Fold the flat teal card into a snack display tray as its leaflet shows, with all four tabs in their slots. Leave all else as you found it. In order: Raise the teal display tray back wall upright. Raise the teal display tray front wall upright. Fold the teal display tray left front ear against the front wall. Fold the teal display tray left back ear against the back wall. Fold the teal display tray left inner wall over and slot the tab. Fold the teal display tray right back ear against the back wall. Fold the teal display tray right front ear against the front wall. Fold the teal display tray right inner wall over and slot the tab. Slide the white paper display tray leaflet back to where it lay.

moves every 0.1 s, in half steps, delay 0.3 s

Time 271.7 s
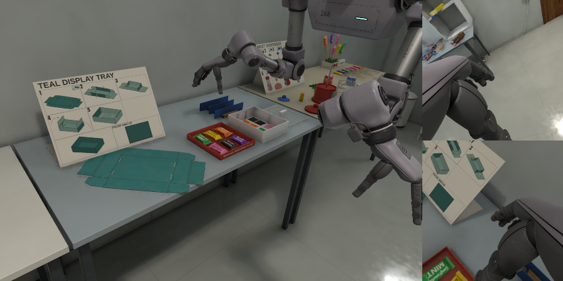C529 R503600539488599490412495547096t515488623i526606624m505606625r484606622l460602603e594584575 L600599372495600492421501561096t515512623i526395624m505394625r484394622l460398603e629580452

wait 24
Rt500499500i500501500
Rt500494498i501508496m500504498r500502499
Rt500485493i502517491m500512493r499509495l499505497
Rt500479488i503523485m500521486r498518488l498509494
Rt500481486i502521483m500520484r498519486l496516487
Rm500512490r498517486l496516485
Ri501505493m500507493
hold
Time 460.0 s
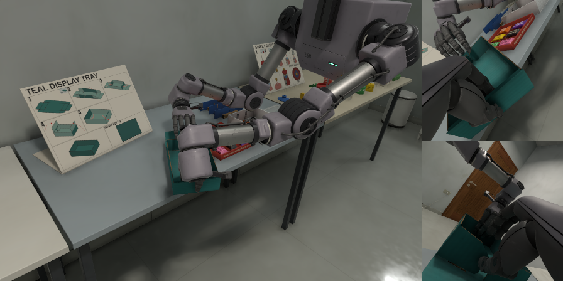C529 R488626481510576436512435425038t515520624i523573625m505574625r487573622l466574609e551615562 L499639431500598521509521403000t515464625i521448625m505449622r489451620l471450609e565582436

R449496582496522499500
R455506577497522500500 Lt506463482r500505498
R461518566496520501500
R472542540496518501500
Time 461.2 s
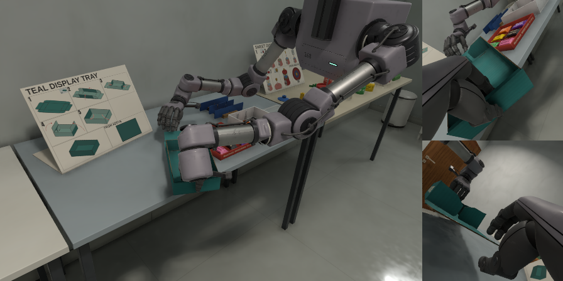C529 R471634509489572432488431429038t515520624i523573625m505574625r487573622l466574609e551611590 L499639432500598521509521403000t515464625i521448625m505449622r489452620l471450609e565582436

R527432496503494500500
R540442470504490499500
R551470440504486499500
R554494418503484500500
R553506410503482500500
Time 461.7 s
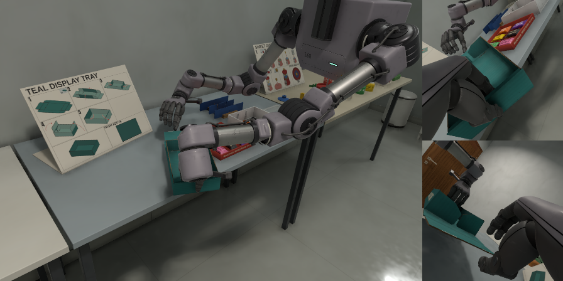C529 R475625509491573433490432427038t515520624i523573625m505574625r487573622l466574609e552611592 L499639432500598521509521403000t515464625i521448625m505449622r489452620l471450609e565582436

R544510416503482500500
R531510426503484500500
R517510437503488500500
R505508448504490499500
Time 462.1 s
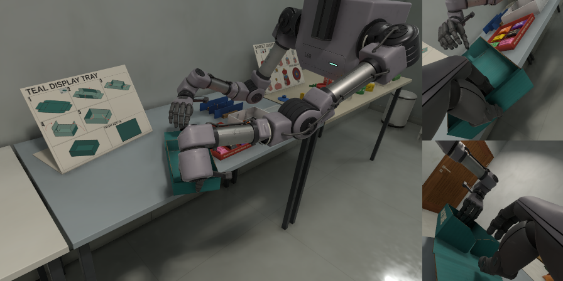C529 R486625491499575434499434425038t515520624i523573625m505574625r487573622l466574609e556617573 L499639432500598521509521403000t515464625i521448625m505449622r489452620l471450609e565582436

R505506456506488500500
R511506456504486501500 Lt507464483m500508496
R519506459506484500500
R528504462507484502500
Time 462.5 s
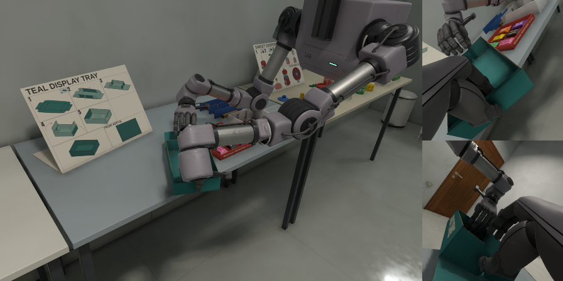C529 R490627478505577436506436423038t515520624i523573625m505574625r487573622l466574609e556617557 L499639432500598521509521403000t515464625i521448625m505449622r489452620l471450609e565582436

R532504469507486502500
R533502477504488501500
R531502484503490500500
R530502488503492500500
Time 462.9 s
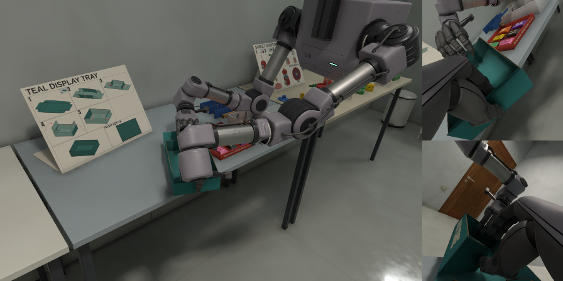C529 R495628470511579440516439422038t515520624i523573625m505574625r487573622l466574609e556616547 L499639432500598521509521403000t516464625i521448625m505450622r489452620l471450609e565582436

R527500493503494500500
R527498499503494500500
R527500502503496500500
R524500502503496500500
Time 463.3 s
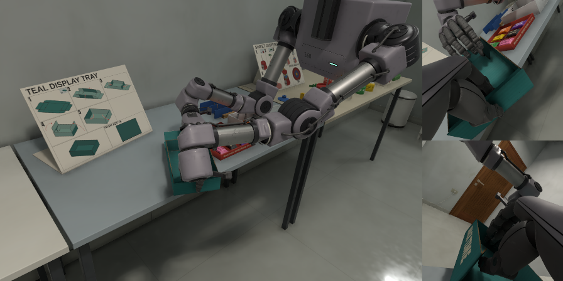C529 R501628467515581443521441422038t515520624i523573625m505574625r487573622l466574609e559616543 L499639432500598521509521403000t516464625i521448625m505450623r489452620l471450609e565582436

R517500500t500500501
R506500500500498500500 L499498499500498500500t506463482r501506497
hold
L500500500
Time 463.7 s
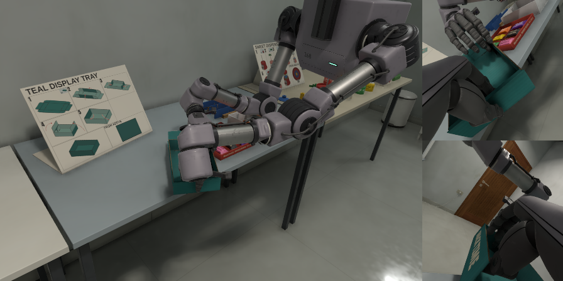C529 R507628467517582445524443422038t515520624i523573625m505574625r487573622l466574609e563616541 L499639432500598521509521403000t515465625i521449625m505449623r489451621l471450609e565582436

Rt501500500
hold
R496500501500502500500t502500500
R477498508497510500500
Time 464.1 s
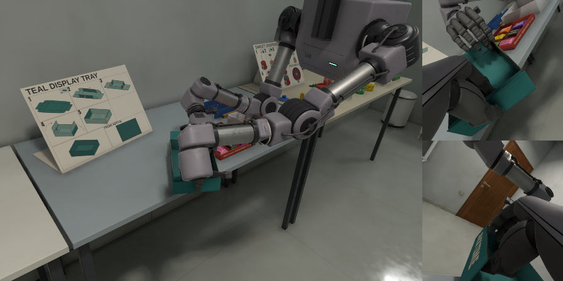C529 R507628467517582445524443422038t514520625i523573625m505574625r487573622l466574609e563616541 L499639432500598521509521403000t515465625i521449625m505449623r489451621l471450609e565582436

R460496519493518498500
R456494532492520497500
R460494542493520498500t499500500
R471492553492522500500
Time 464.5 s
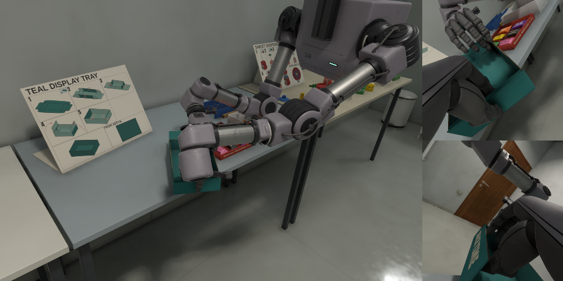C529 R504628468514581443520441422038t516520625i523573625m505574625r487573622l466574609e561617545 L499639431500598521509521403000t515465625i521449625m505450623r489451621l471450609e565582436

R482490562492522500500
R483490572493520498500
R476488576494520500500
R460488580494520500500
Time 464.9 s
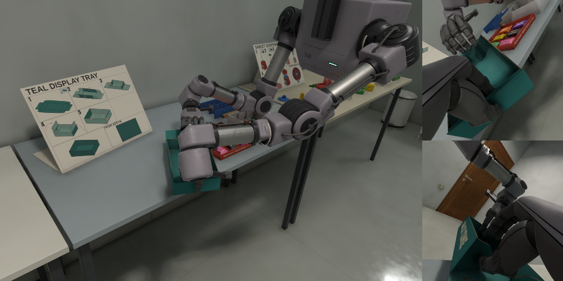C529 R496626478506577437507437423038t515520625i523573625m505574625r487573622l466574609e561619560 L499639432500598521510521403000t515465625i521449625m505450623r489452620l471450609e565582436

R449490580496518501500
R442490581496518501500 L499500501494496500500
R441496577496518501500 L497500503489490500500
R444524557497514500500 L498500507487488501500
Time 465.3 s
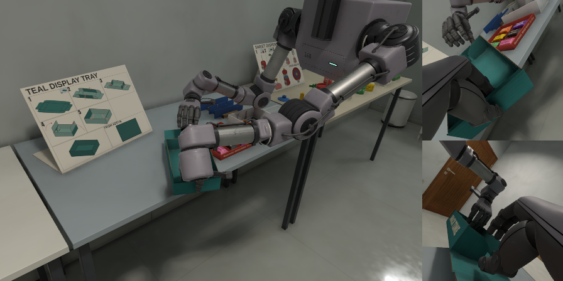C529 R489623494497575434496434425038t515520625i523573625m505574625r487573622l466574609e559617582 L499639432500598521510521403000t515465625i521449625m505450623r489452620l471450609e565583436

R448554536497508500500 L500500506487488501500
R462568515496504501500 L499500501487488498500
R477570505 L499498501487488498500
R490568501
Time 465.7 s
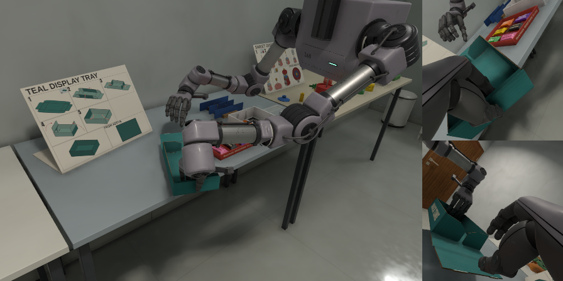C529 R476626509489573433488432428038t515520625i523573625m505574625r487573622l466574609e554611594 L499639433498599513516514402000t515465625i521449625m505450622r489452620l471450609e569590441

R499562501
R501536499
hold
hold
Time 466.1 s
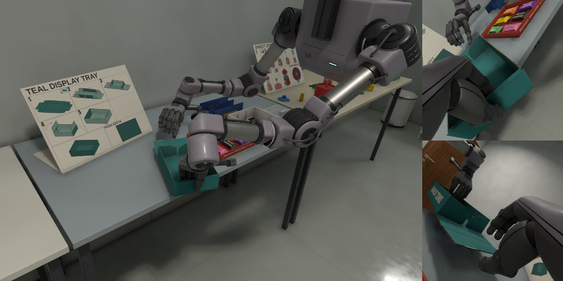C529 R471641510488572431487430429038t515520625i523573625m505574625r487573622l466574609e552612589 L498639433498600506523507403000t515465625i521449625m505450622r489452620l471450609e570593444

hold
hold
hold
R482494484500492500500
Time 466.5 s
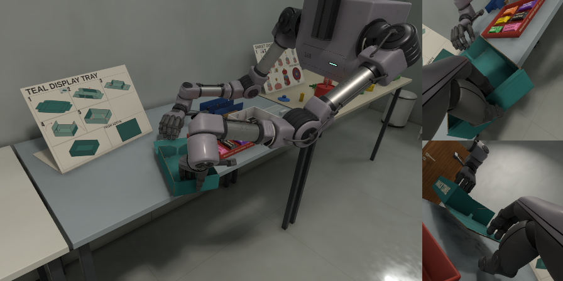C529 R472644510487572432487430429038t515520625i523573625m505574625r487573622l466574609e552612588 L498639433498600506522507403000t515465625i521449625m505450622r489452620l471450609e570592444

R469488468500486500500
R478488457500490500500
R501496458 L499502499
R516506468 L504512501
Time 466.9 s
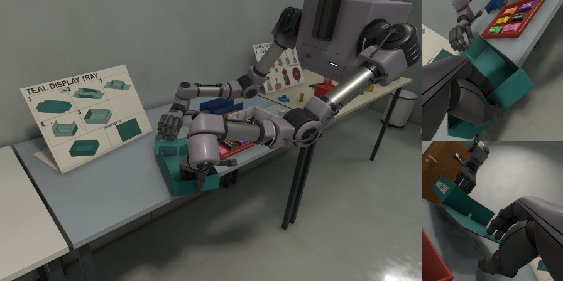C529 R468643507491572431491430429038t515520625i523573625m505574625r487573622l466574609e547611583 L499639433498600506522507403000t515465625i521449625m505450622r489452620l471450609e571593444

R513510476 L504520501499500499500
R504514487 L499522501
R499516496 L496524501
R500510500 L499524501497500500500
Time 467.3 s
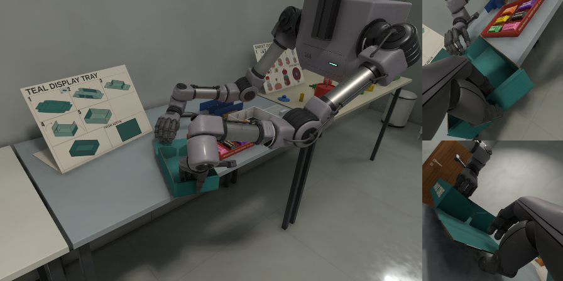C529 R470643499492572431492431428038t515520625i523573625m505574625r487573622l466574609e547613577 L499642432499600506523506403000t515465625i521449625m505450622r489452620l471450609e570592444

L501522501
L500514500
R500500500
hold
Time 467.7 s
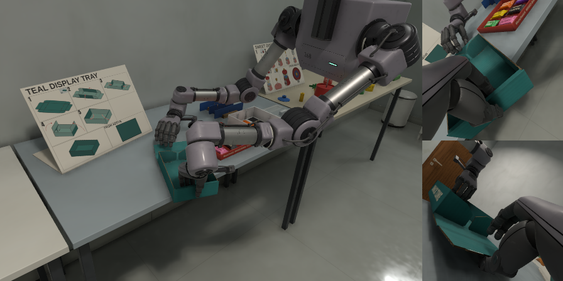C529 R470645499492572431492431429038t515520625i523573625m505574625r487573622l466574610e547613576 L498647433499600505522505403000t515465625i521449625m505450622r489452620l471450609e570592444

hold
Lt505471488i499516492m500506497r500504498
L500498500t501490497i499506498m500502499r500501499
Lt500501500i500499500m500499500r500499500
L500496500l500499500
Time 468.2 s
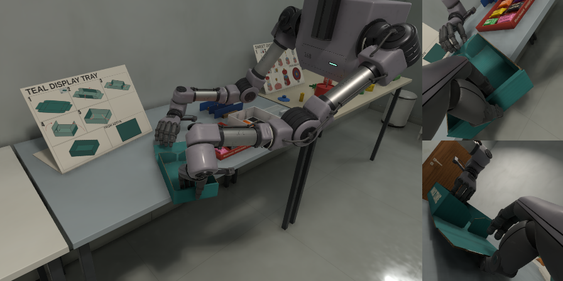C529 R470645499492572431492431428038t515520625i523573625m505574625r487573622l466574609e547613576 L498647433499600505522505403000t515465625i521449625m505450622r489452620l471450609e570592444

Li500499500m500499500r500499500l500498500
L500498500t500500499i500499500m500499500r500498500
L500498500t500502500i500497500m500497500r500497500l499496500
Lt500504499i501491500m500492501r499491501l498492500
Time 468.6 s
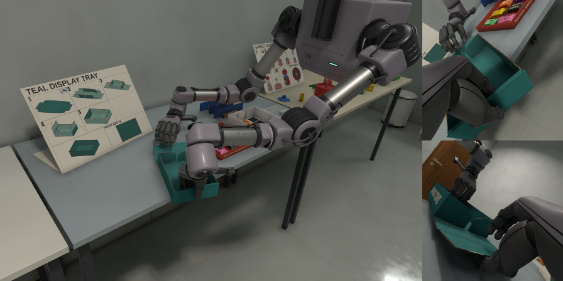C529 R470645499492572431492431428038t515520625i523573625m505574625r487573622l466574609e547613576 L498647432499600504523505403005t515467626i521447625m505449622r489451620l471450609e570592444

L499498504499498499500t500506499i501489500m500488502r499486501l497488501
L497500506t500507499i501488500m500486502r499489501l497485501
L497500508497498500500t500508500i501489501m500486502r499489501
L497500508497498500500t500509500i501489500m500487501r499489501l498490500
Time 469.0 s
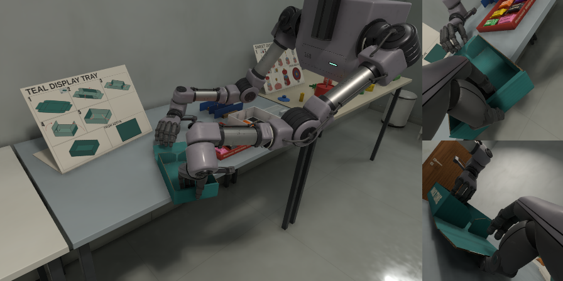C529 R470645499492572431492431428038t515520625i523573625m505574625r487573622l466574609e547613576 L498646433499600504523504403013t515470625i522441625m505443623r488445621l470443609e570592445

L496500510499498499500t500510500i501489500m500488500r499489500l498488500
L494500508499496499500t500511500i501489500m500489500r499488500l497487500
L496500507497496500500t500511500i501489500m500489500r499487500l498491500
L498502507497498500500t500511500i501490500m500489500r499486500l498493500
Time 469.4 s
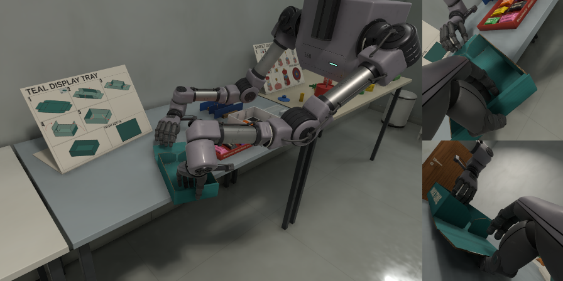C529 R470645499492572431492431428038t515520625i523573625m505574625r487573622l466574609e547613576 L498646434500600503524503403040t515480624i523426625m505425625r487429622l467428610e570592446

L497500508496498499500t500511500i501490500m500489500r499487500l499493499
L494500508t500511500i501490500m500489500r499488500l498492498
L494500508497498500500t500511500i501490500m500490500r499489500l498491497
L496500507497498500500t500511499i501490499m500490500r499491500l498490496
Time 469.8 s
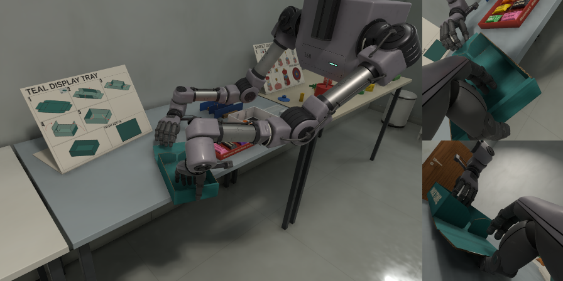C529 R470645499492572431492431428038t515520625i523573625m505574625r487573622l466574609e547613576 L497646436500600501527501404068t515494625i524412626m505411625r486412622l464413610e570593448

L498500507497498500500t500509498i501492499m500492500r499492500l498492496
L497500508497498500500i501494499r499494500l499494497
L496500507499498499500
L496500507499498499500
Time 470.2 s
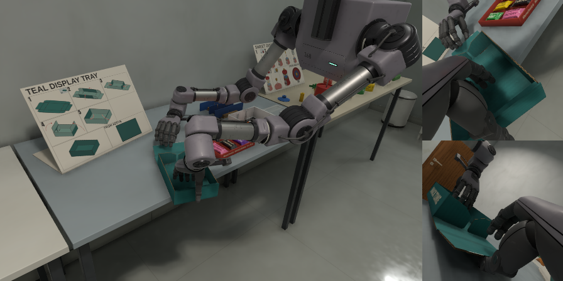C529 R470645499492572431492431428038t515520625i523573625m505574625r487573622l466574609e547613576 L496646437501600498528498404096t515509624i526398625m505397626r484398622l461402606e569593450

L496498507497498500500
L497500508497498500500
L497500508497496500500
L496500507
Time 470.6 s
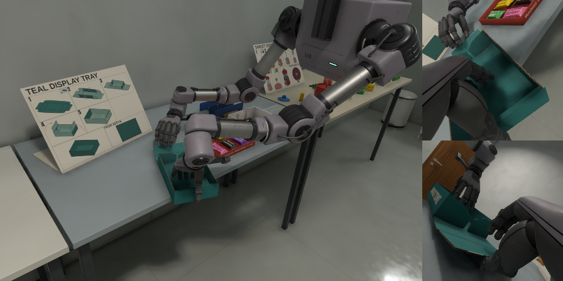C529 R470645499492572431492431428038t515520625i523573625m505574625r487573622l466574609e547613576 L495646439502600497530497405096t515512623i526394624m505394625r484394622l460398603e569593452

L496500507496498499500
L497500508
L496502510499498499500
L497502508499498499500t500499501
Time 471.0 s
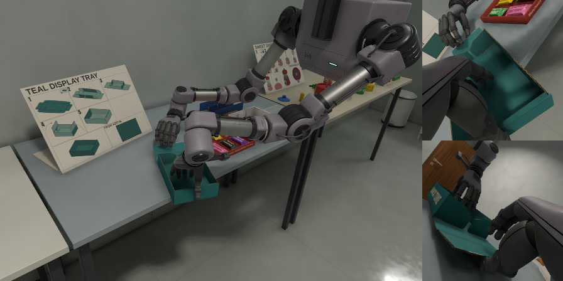C529 R470645499492572431492431428038t515520625i523573625m505574625r487573622l466574610e547613576 L494646440502600495532495405096t515513623i526394624m505394625r484394622l460398603e569593454

L496500507497498500500
L496500507497498500500
L499508504497498500500
L500514503
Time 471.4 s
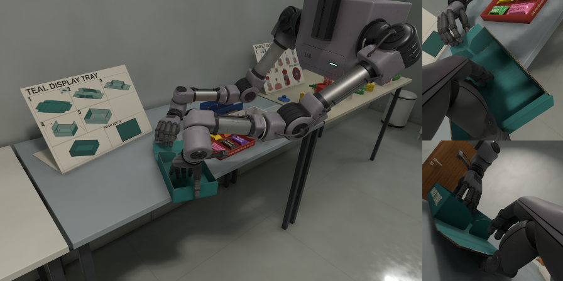C529 R470645499492572431492431428038t515520625i523573625m505574625r487573622l466574609e547613576 L494646442503600493533492406096t515513623i526394624m505394625r484394622l460398603e568593456

L500518503499500499500
L501516501497500497500
L501514501m500499500
hold
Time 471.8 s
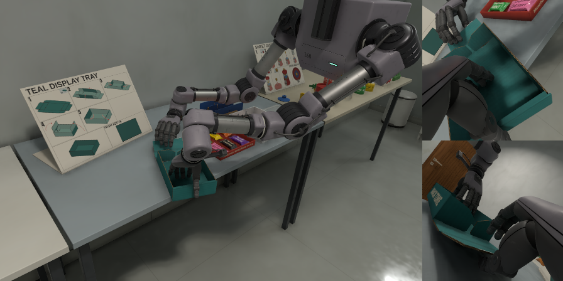C529 R470645499492572431492431428038t515520625i523573625m505574625r487573622l466574610e547613576 L493648443503600492534491406096t515513623i526394624m505394625r484394622l460398603e568593457

Lm500499501
Rt501501499
hold
Lm500498502
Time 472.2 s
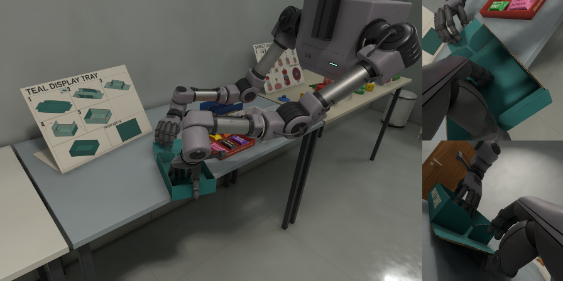C529 R470645498492572431492431429038t515520625i523573625m505574625r487573622l466574609e547613576 L493648443503600492533491406096t515513623i526394624m505394624r484394622l460398603e568593456

Lt501499500
hold
R497492506500496500500 Lt500499500
R494478511501488499500t500499500
R494464508503484500500 Lt499501500m500497501
R500456494503484500500t499500501
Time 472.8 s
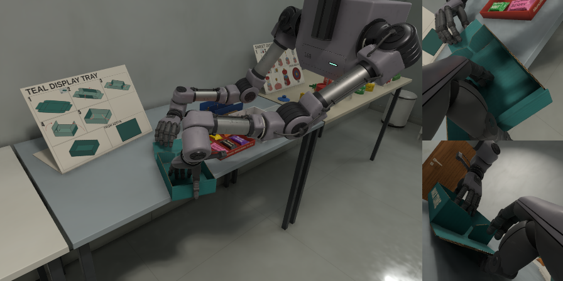C529 R470645499493572431493430429038t516521624i523573625m505574625r487573622l466574609e546613576 L493648443503600492533492406096t516512623i526394624m505395625r484394622l460398603e568593456

R509452478503486500500
R518454466503486500500 L506514500
R521458461503486500500
R521466455503486500500t501502500 Lt500498500m500501501
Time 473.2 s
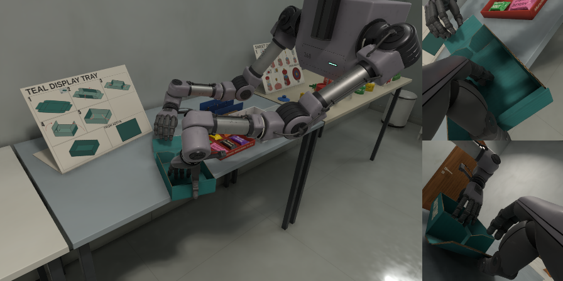C529 R470636497501573432501432427040t514518625i523573625m505574625r487573622l466574609e542611575 L492648443502600492534492406096t515513623i526394624m505391625r484394622l460398603e568593456

R522474451503486500500t501502500 Lm500502501
R524484450503486500500t501502500 Lt500499500
R515496472503490500500 Lt500501500m500503501
R494510520501500499500t501502499
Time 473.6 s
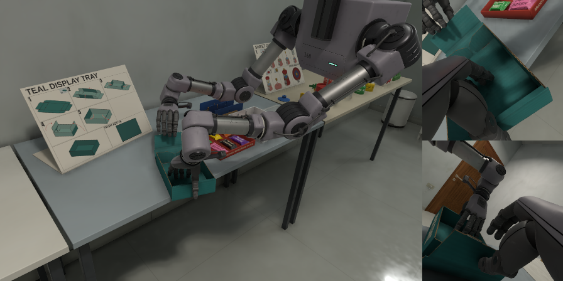C529 R474628488507575434509434426039t514520625i523573625m505574625r487573622l466574609e541610566 L492648443502600492534492406096t515511623i526394624m505391625r484394622l460398603e568593456

R479526559501506499500 Lm500504502
R475536569503508500500 Lm500506502
R479530567503508500500t501500500
R482508576t500499500
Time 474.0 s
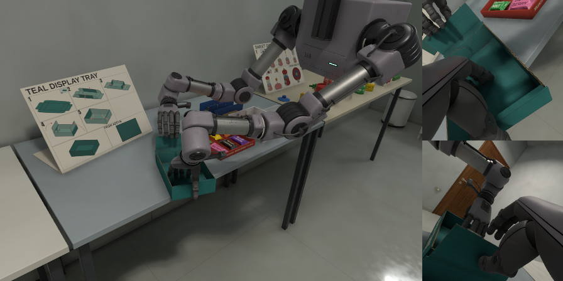C529 R474630490509576435511435425037t515522624i523573625m505574625r487573622l466574609e539609567 L492648443502600492534492406096t515512623i526394624m505391625r484394622l460398603e568593456

R481494582 L506512500494500497500m500505502
R482500579 Lm500506502
R489522555 Lm500506502
R497548525 L507514499
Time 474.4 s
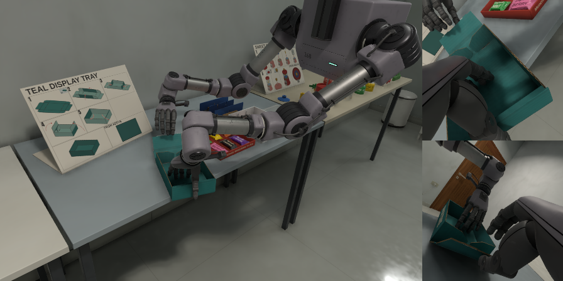C529 R469633506506577436508436424037t515521624i523573625m505574625r487573622l466574609e537607579 L492648443502600492534492406096t515513623i526394624m505392625r484394622l460398603e568593456

R506556494 Lm500506502
R513540468500498500500
R518514455500496500500
R519490454500494500500
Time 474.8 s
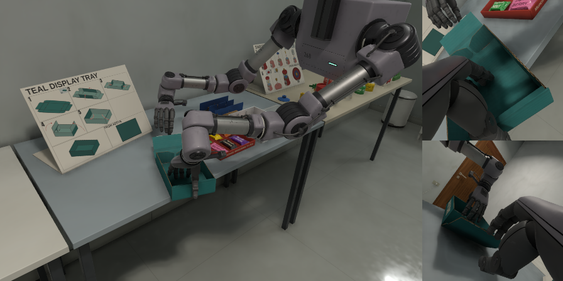C529 R467641512507576436508435424038t515521624i523573625m505574625r487573622l466574609e536605581 L492648443502600492534492406096t515513623i526394624m505392625r484394622l460398603e568593456

R519476451503492500500 Lt500498500
R519472451503490500500
R518472452500490500500 Lm500506501
R519476451500490500500
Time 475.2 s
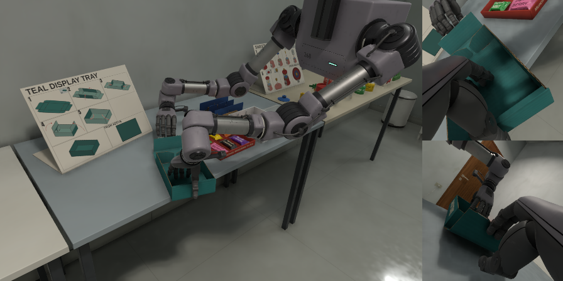C529 R471640503509576436511435424037t515521624i523573625m505573625r487573622l466574609e537607574 L492648443502600493534492406096t515512623i526394624m505393625r484394622l460398603e568593456

R518482458500492500500 Lt500501500
R510492476500496500500 Lm500506502
hold
Ri500501500 L507512499
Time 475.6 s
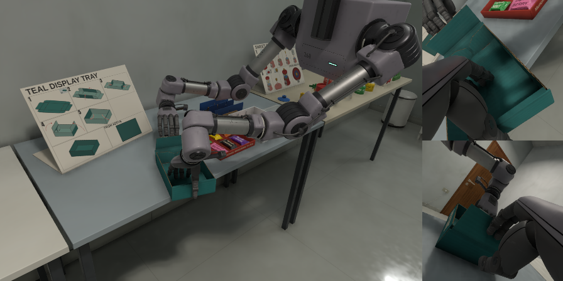C529 R474634492514577437517436425037t515521624i523572625m505573625r487573622l466574609e537608567 L492649443502600492534492406096t515512623i526394624m505393625r484394622l460398603e568593456

hold
Ri500501500
hold
R504504501i500502500
Lm500507502
hold
